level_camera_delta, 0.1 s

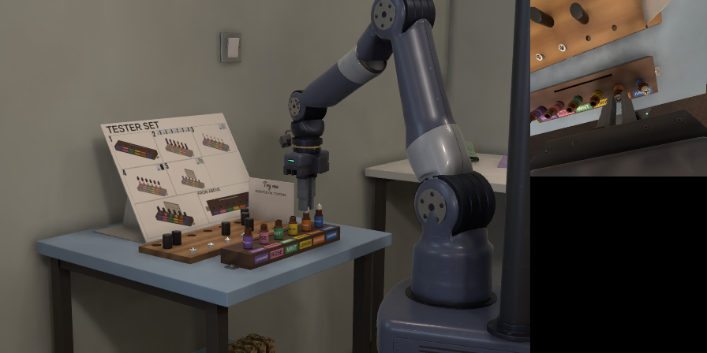R 92 347 1695, -1 100 0, 64 0 77, 12. Base. Camera 1240, 0 16 99, 100 0 0

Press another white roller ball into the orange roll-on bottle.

R500505500500500500488 B500500500
